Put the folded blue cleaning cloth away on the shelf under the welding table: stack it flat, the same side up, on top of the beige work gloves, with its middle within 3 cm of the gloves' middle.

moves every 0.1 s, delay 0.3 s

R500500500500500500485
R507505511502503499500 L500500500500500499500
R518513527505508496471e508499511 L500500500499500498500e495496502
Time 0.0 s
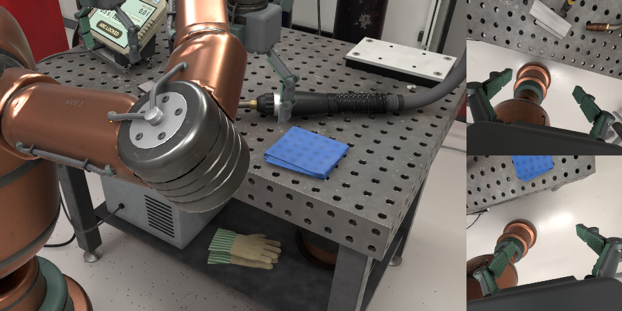C537 R504604432500600500583500444138e486564348 L429616515500600500583500444138e360568565

R528520543508512494500e512498518 L499500500498500497500e491495502
R534524552510514493469e514496521 L499500500498500497500
R537526556512515492500e512490522 L499499500497500497500
R537526556512515492472e512488524 L500499500497500496500
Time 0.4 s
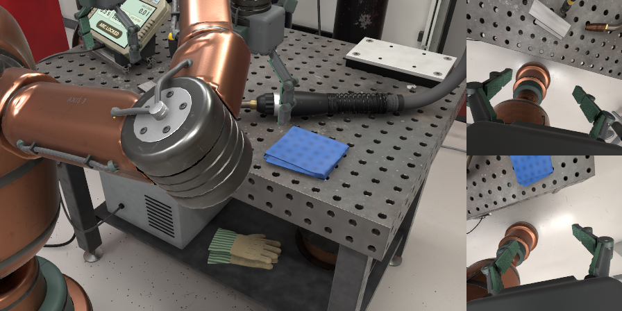C537 R509607438503600503579500439117e488563351 L429616515501600500583499444138e359568565

R538527556513515492500 L500499500497500496500
R538527556513515492476 L500500500498500496500
R538528556513516491500 L500500500498500497500
R537529555513516491479 L500500500498500497500
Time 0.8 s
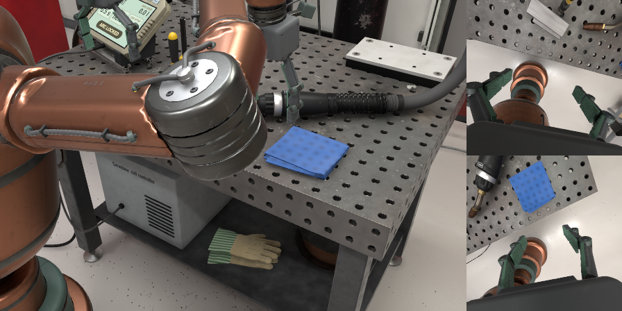C537 R521615455512598513568502427080e493559360 L429616515505600497583494444138e356568567

R536531554513516491500 L500500500497500497500
R535533554513515492477 L500500500497500496500
R535534553512515492500e507477551 L500500500497500496500
R535536552512514492480e505476560 L499499500498500496500
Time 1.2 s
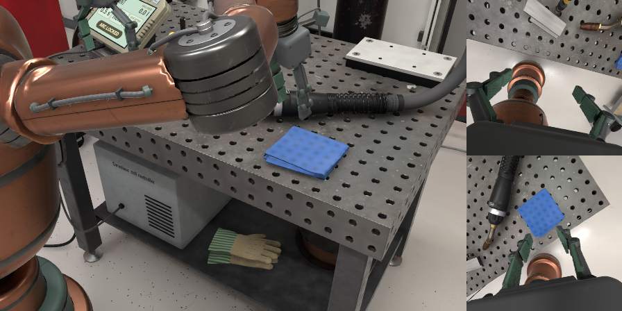C537 R533624473523595522555506417054e496552371 L429616515509599494582490444138e354569568

R535536551511514492500e503478566 L499499500498500496500
R534538550511513493479e503487567 L499499500498500496500
R534539549511513493500e505501567 L500500500498500497500
R533541548511512493500 L500500499498500497500
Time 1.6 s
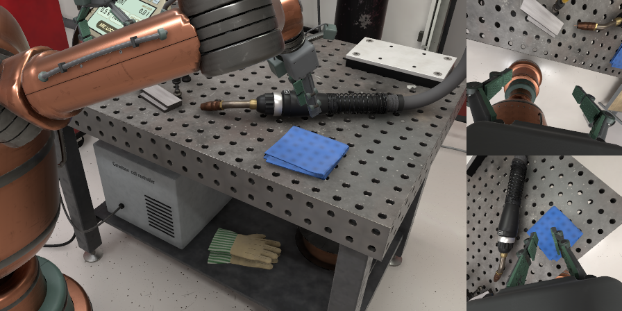C537 R544636489535589528542512410028e498545390 L429616515513599492582485445138e351571569

R525535539509510494500 L500500499498500497500
R514523525
hold
R501502504
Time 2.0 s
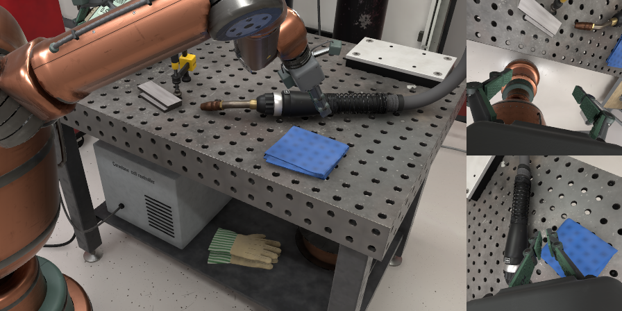C537 R555648504545584531530519406014e500546410 L429616515516598490581481445138e349573570

hold
hold
R500502500
R501514500e501505508
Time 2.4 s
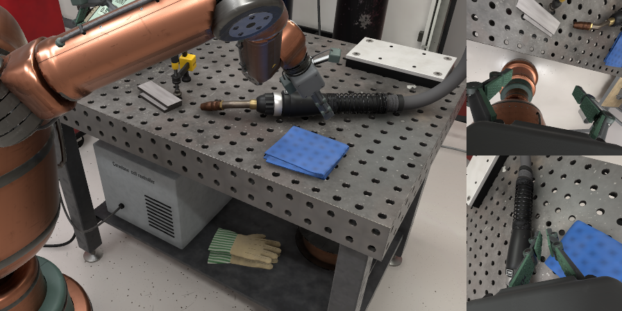C537 R557651507547582532528521406014e501548414 L429616514517598489581479445138e348573570

R501526500e501508516
R499530497e501508515
R495523493e501505507
R489513483e501499490
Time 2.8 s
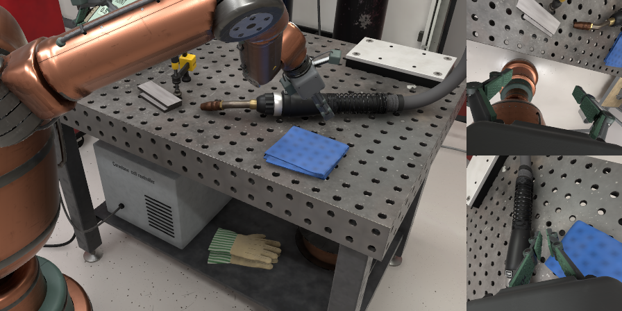C537 R557654507547582532528521406014e501549416 L429616515517598489581479445138e348573570

R482505473e502497476
R478502466e501493466
R476501463e500492464 L500500500
R475500462e498491465
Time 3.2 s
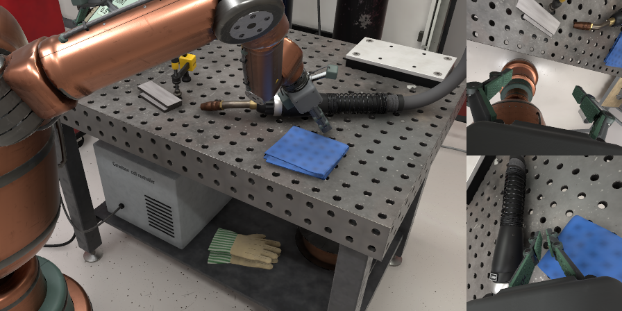C537 R554660503548582532528521406014e501550415 L429616515517598489581479445138e348573570

R475500463e497491467
R478500467e497494470
R482498474
R489485483
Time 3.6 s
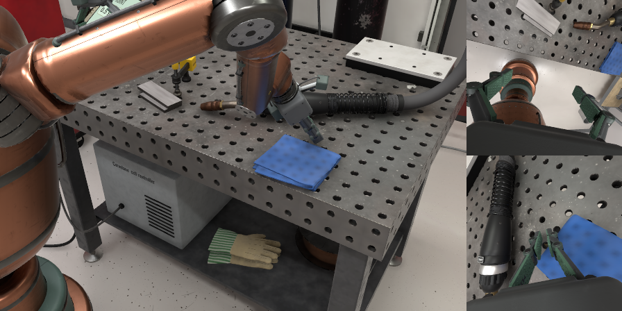C537 R547660491548582533528521406014e501547404 L429616515517598489581479445138e348573570

R494471490501500501506
R495463492507502502500
R492465489514504504514
R486476479520506505500
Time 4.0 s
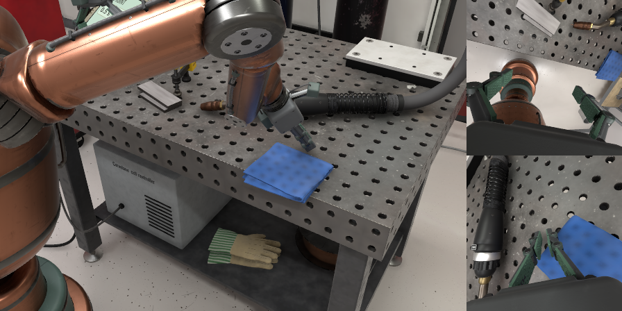C537 R542656484547582533528521407014e499546394 L429616515517598489581479445138e348573570

R481486469523506505509
R476494461524507505500
R473496458525507505511
R472497456525507505500e448586406
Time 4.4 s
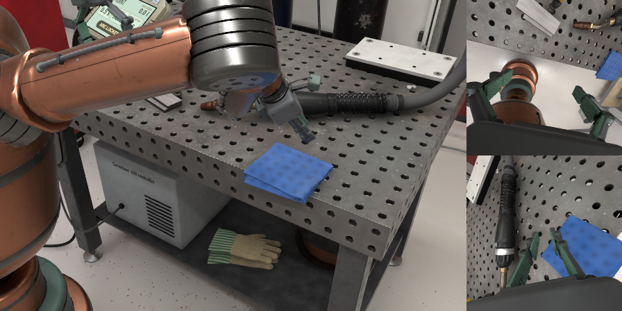C537 R539647479546577545522539410032e497555371 L429616515517598489581479445138e348573570

R472497455525507505512e435581415
R473497454525507505500
R473497453524507505512
R474497453524507505500
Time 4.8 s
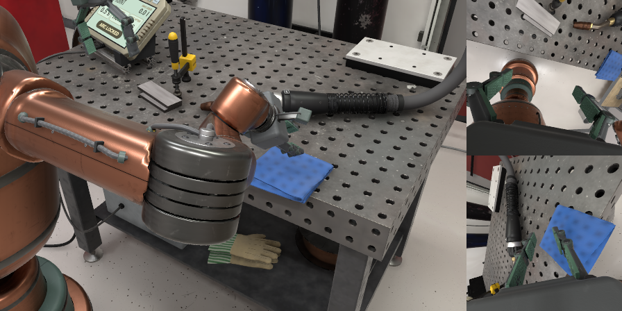C537 R530647466546565560513562423047e483581341 L429616515517598489581479445138e348573570

R474498454524507505512
R475501457524507505500
R477506461524507505509
R482519469524507505500
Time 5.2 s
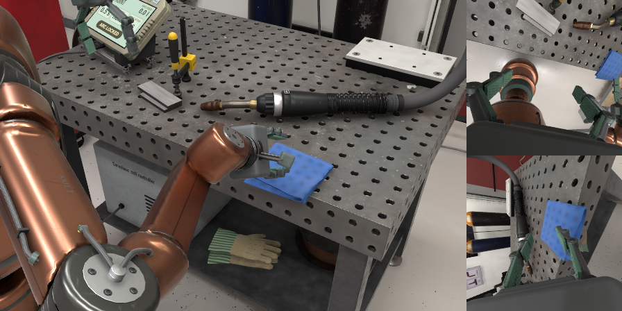C537 R521646451547550572504581441062e456602323 L429616515517598489581479445138e348573570

R488533477525507505503
R494550488525507505500
R498558497523506505500
R499547502516504504500
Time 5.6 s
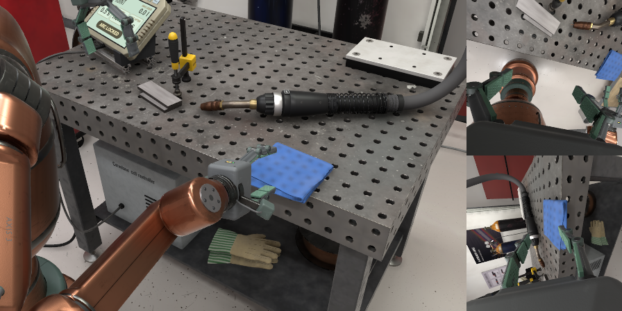C537 R515650441551533579496593464074e427619319 L429616515517598489581479445138e348573570

R500528503509502502500
hold
hold
hold
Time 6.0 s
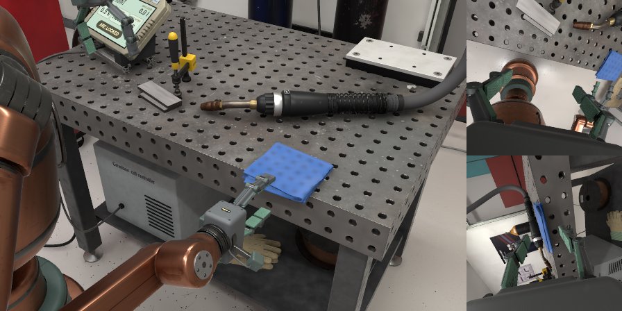C537 R515665440555518582491598485074e415636327 L429616515517598489581479445138e348573570

hold
R505498510500500500487
R510496521500500500474
R514495530
R515495532500500501500
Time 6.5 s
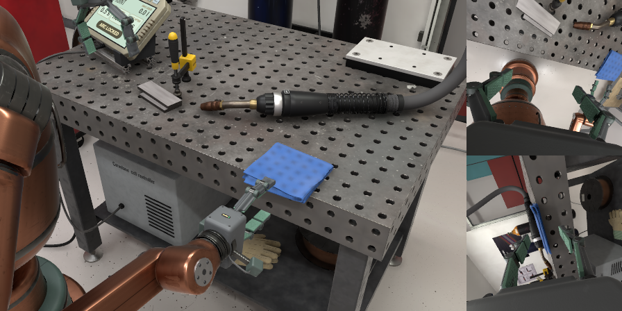C537 R515666440555517582491599486074e415637327 L429616515517598489581479445138e348573570

R511496523
R506497513
hold
R500499501500500500460
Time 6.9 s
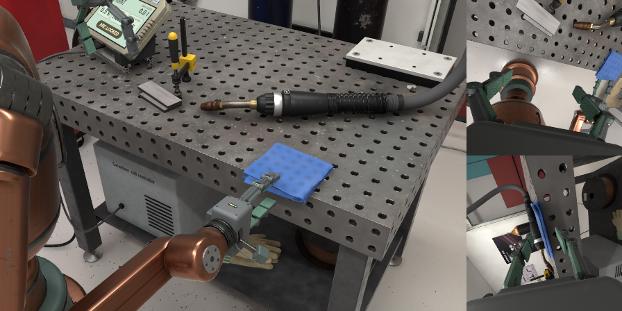C537 R519665449555517582490599486048e421644333 L429616515517598489581479445138e348573570

R500500501500500500460
R500500500500500500460
R500500500500500500460
hold
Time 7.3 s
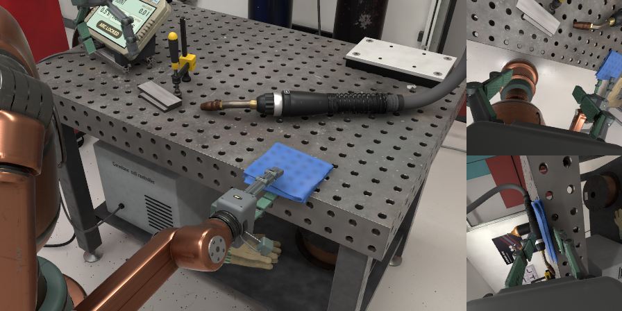C537 R520665451554517582490598486045e422645333 L429616515517598489581479445138e348573570

hold
hold
hold
hold
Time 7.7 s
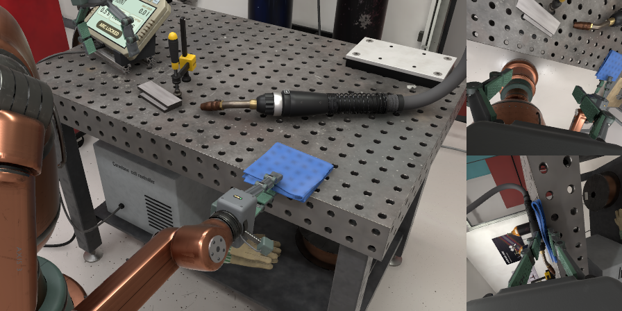C537 R520664451554517582490599486021e422645333 L429616515517598489581479445138e348573570

hold
R499499499
R494488493
R488476484
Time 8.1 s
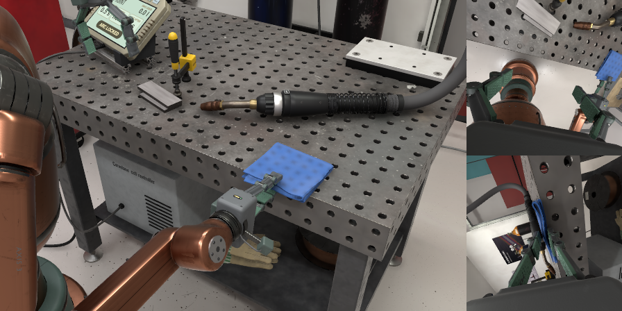C537 R520664451554517582490599486020e422645333 L429616515517598489581479445138e348573570

R479469475
R470472468
R462484464
R457495461
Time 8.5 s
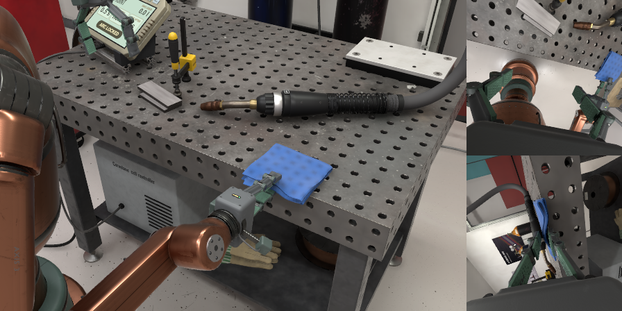C537 R518661448555518582489598486020e420640329 L429616515517598489581479445138e348573570

R454503460
R455505462
R467505472e463469492
hold
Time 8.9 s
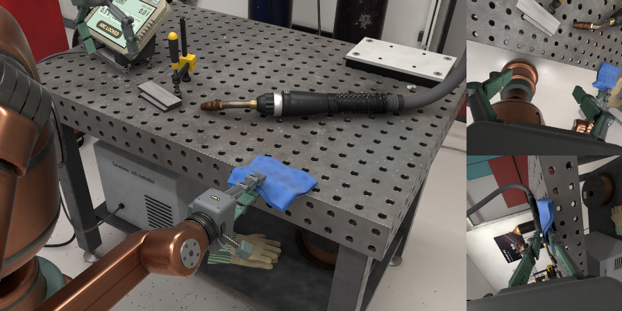C537 R506656437555518582490598486020e404627322 L429616515517598489581479445138e348573570

hold
hold
hold
hold
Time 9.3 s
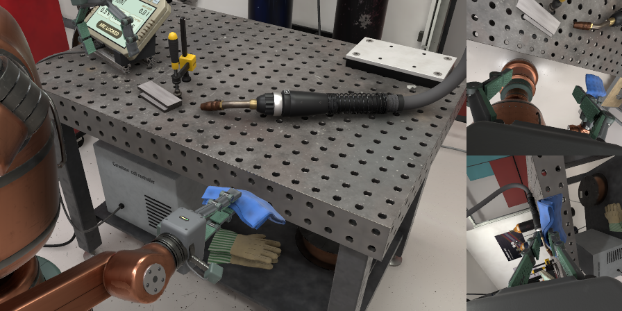C537 R496657428555518582490598486020e395619320 L429616515517598489581479445138e348573570

hold
R500501500 L500499500
R500503500e500502500 Le501502500
R500506500e500503500 Le502503501
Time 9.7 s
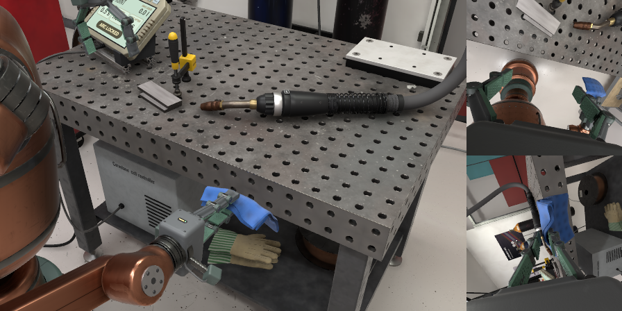C537 R496657428554517582490598486020e395619320 L429616515517598489581479445138e348573570

R500509500e501505500 Le503505501
R500511500e501507500 L500499500e503506501
R500514500e501508501 Le504506502
R499517500e501510501 Le505508502
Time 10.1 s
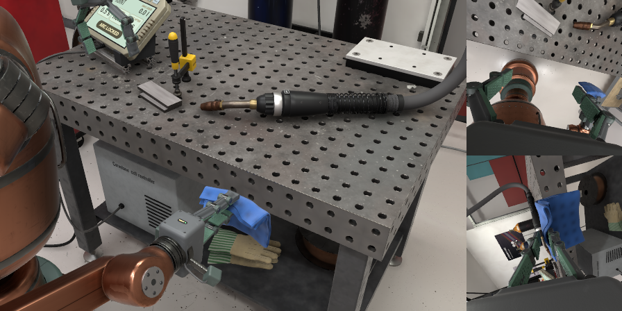C537 R496658428554517582490598486020e395620320 L429616515517598489581479445138e349574571

R499520500e501512502 Le506509502
R500522500e501514502 Le506510503
R500523500e501515503 Le507511503
R500525500e502516503 Le508512503
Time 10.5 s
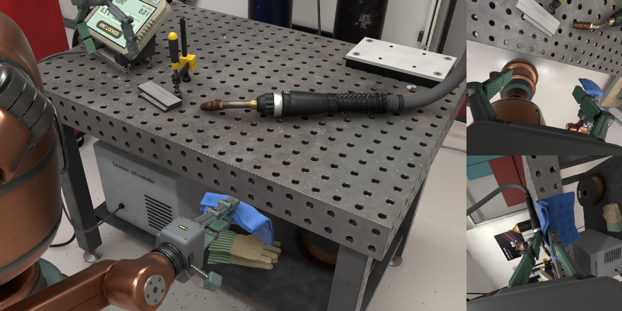C537 R496663428554517582490598486020e396623321 L429616515517598489581479445138e350576571

R500527500e502516504 Le509513503
R500528501e502517504 Le509513503
R500530500e502517505 Le510514503
R500531500e503517505 Le510514503
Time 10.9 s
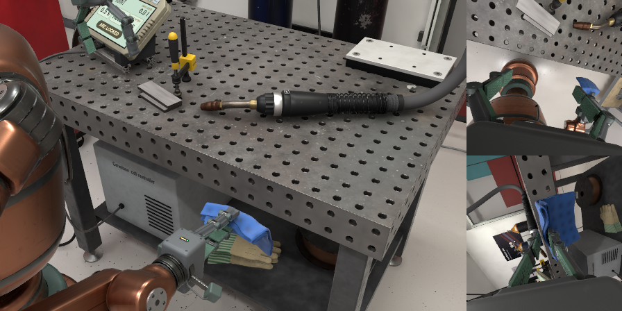C537 R496671428554518582490598486020e396628322 L429616515518598489581479445138e352580572

R500531500e503517505 Le511514503
R500531500e503516506 Le511514503
R500530500e503516506 Le511514503
R499530500e503515506 Le511514503
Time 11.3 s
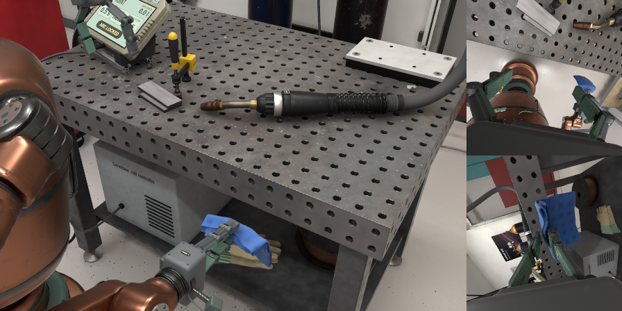C537 R496680428554517582490598486020e397633323 L429616515518598489581479445138e355584573

R499529500e504514506 Le511514503
R500528500e504513506 Le511513502
R500526500e505512506 Le511513502
R500524500e505511506 Le510512502
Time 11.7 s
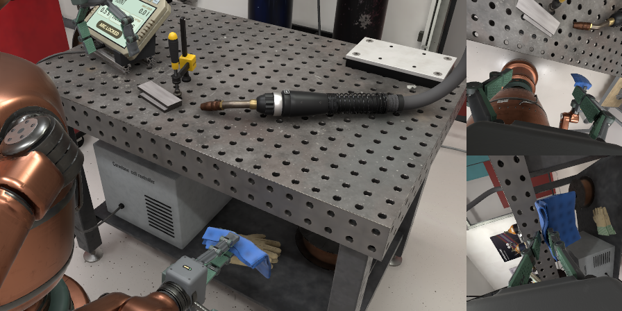C537 R496690428554518582490598486020e398638325 L429616515517598489581479445138e359589574

R500522500e505509506 Le509511501
R500520500e504508505 L499500500e509510502
R500518500e504507504 Le508509500
R500515500e504506504 L500501500e506508501
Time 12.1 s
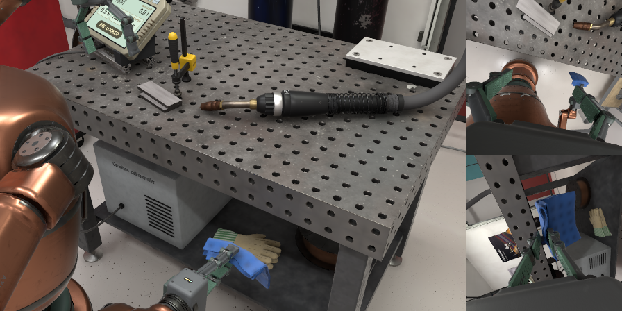C537 R496698428554517582490598486020e400642327 L429616515517598489581479445138e362593575

R499512499e503505503 L500501500e505506501
R499510499e502504503 Le504505501
R500506500e501503502
Re501502501
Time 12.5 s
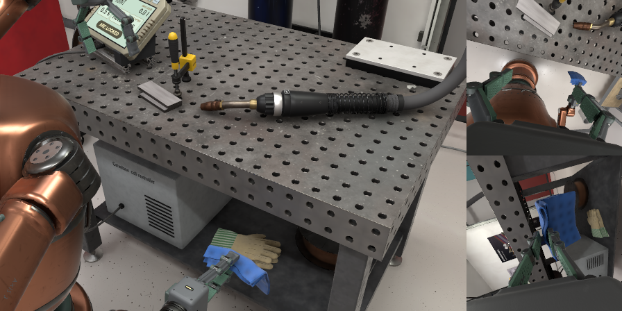C537 R496704428554517582490598486020e401644328 L429616514517598489581479445138e364595575

hold
hold
hold
hold
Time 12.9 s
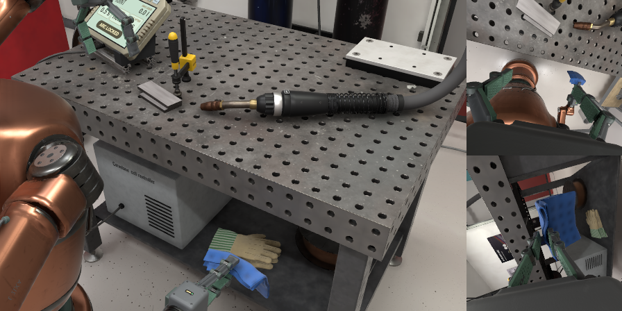C537 R496706428554517582490598486020e402645329 L429616515517598489581479445138e365596575

hold
hold
R507521504500499500500e508524502
R514542510499497500500e520543504
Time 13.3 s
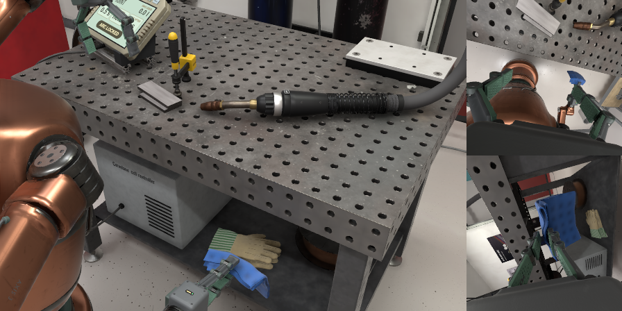C537 R496706428554517582490598486020e402645329 L429616515517598489581479445138e365596575

R519558520499496500500e532560508
R520561529499495501500
R518557539498495501500
R515552547498495501500
R512545555498495501500
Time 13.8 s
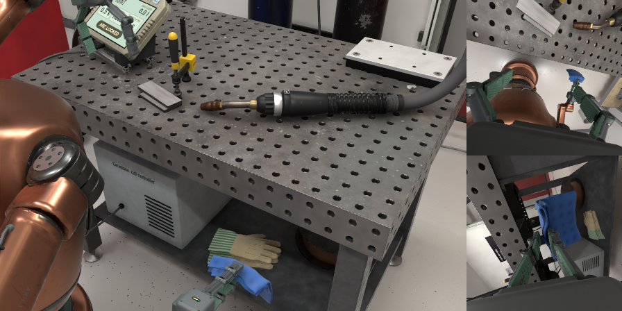C537 R500718432552517584490599486020e410660330 L429616515517598489581479445138e365596575

R509538561498496501500
R507532565498496501500
R506530567498496501500
R505528568498495501500
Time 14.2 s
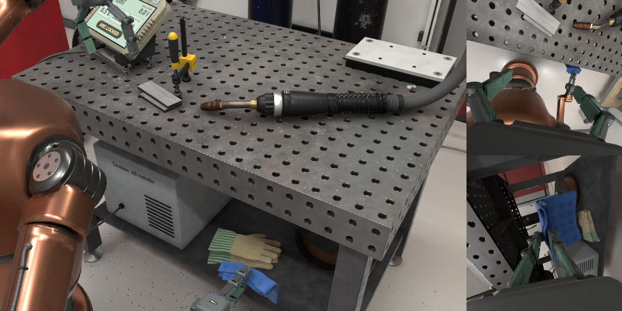C537 R506735447547518586491598484020e421679337 L429616515517598489581479445138e365596575

R505528568498495501500
R505527569498495501500
R505527569498496501500
R505527569498496501500
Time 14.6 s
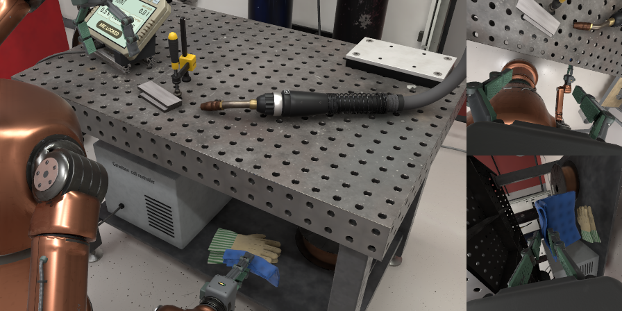C537 R508744468543520588491598482020e428697349 L429616515517598489581479445138e365596575

R505527568499496501500
R505527568499495500500
R505527568499495500500
R505527568498495500500
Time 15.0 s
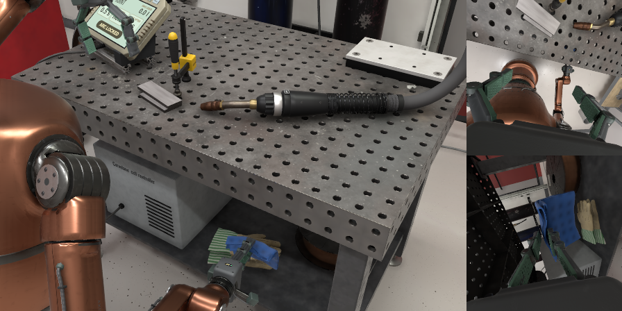C537 R510753489539522590491598480020e435711365 L429616515517598489581479445138e365596575

R505527568498496501500
R505527568498496501500
R505528568498496501500
R505527568498496501500
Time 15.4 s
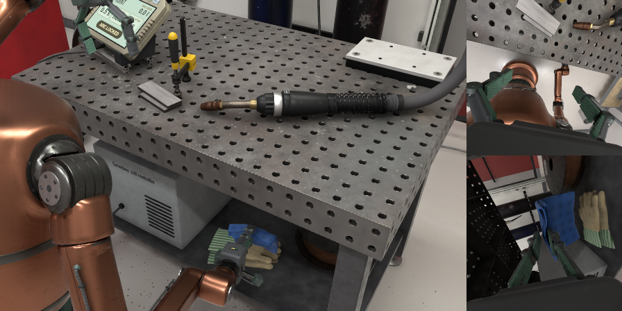C537 R512762511534522591492598479020e444720382 L429616515517598489581479445138e365596575

R505527568498496501500
R505527568498496500500
R506527568498496500500
R505528568498495501500
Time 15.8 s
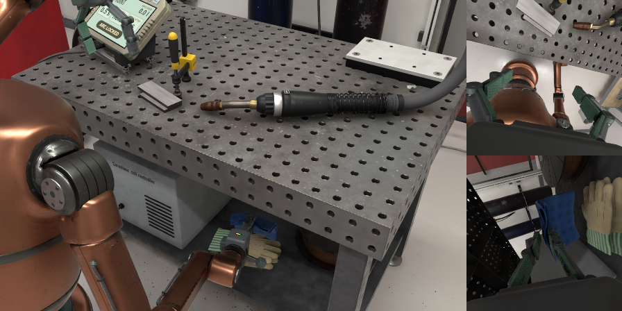C537 R514771533530524593492597478020e453725402 L429616515517598489581479445138e365596575

R505526564498496501500
R504518546
hold
R501503509499499500500
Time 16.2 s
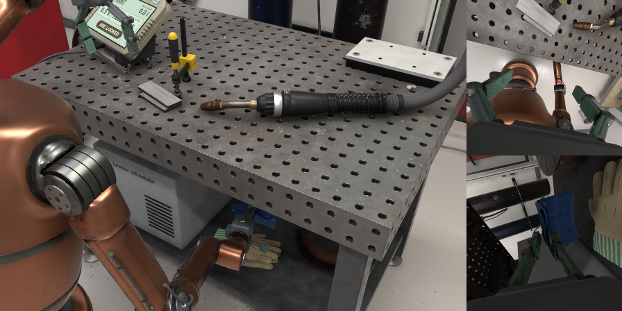C537 R516780555525525594493597477020e463724425 L429616515517598489581479445138e365596575

hold
hold
hold
R499513495e498501505
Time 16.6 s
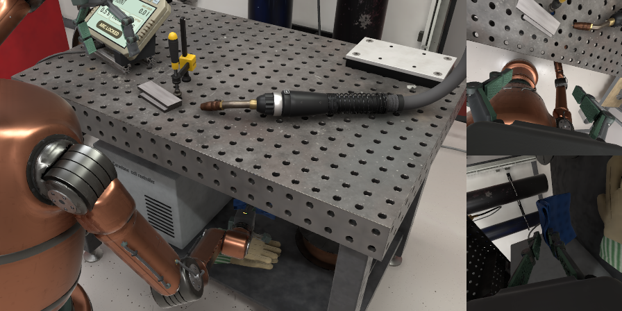C537 R517784563523526594493597475020e466722433 L429616515517598489581479445138e365596575

R498526488e498501507
R494532474499500500500e496503494
R491529462498500501500
R489526454495500501500
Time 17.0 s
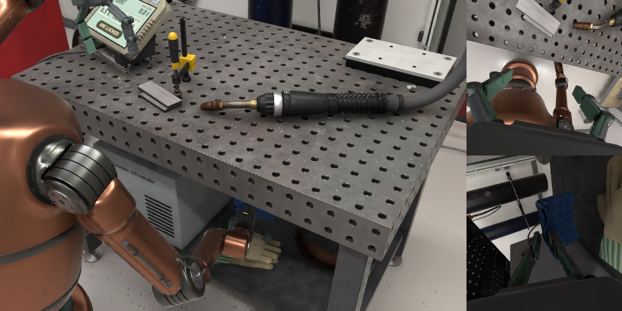C537 R517785563523526594493597475020e466722434 L429616515517598489581479445138e365596575

R488525453494500502500
R488527456492500502500
R489529460492500502500
R490530464492500502500
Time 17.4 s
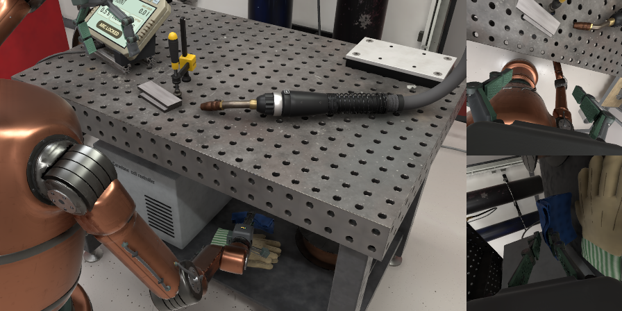C537 R514795552523529593492596472020e464724425 L429616515517598489581479445138e365596575

R491530468493500502500
R492529473494500502500
R494527479
R497519487497500501500
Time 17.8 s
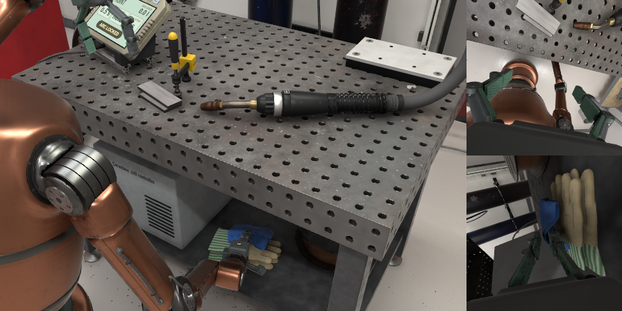C537 R511804539522537590490593464020e462724418 L429616515517598489581479445138e365596575

hold
hold
hold
hold
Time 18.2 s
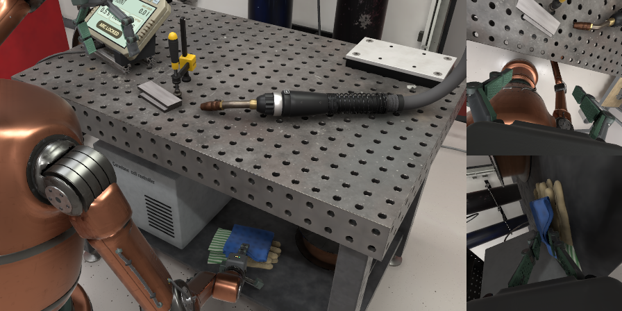C537 R509812533521542588488591460020e461724417 L429616515517598489581479445138e365596575

R500500500500500500513
hold
hold
hold
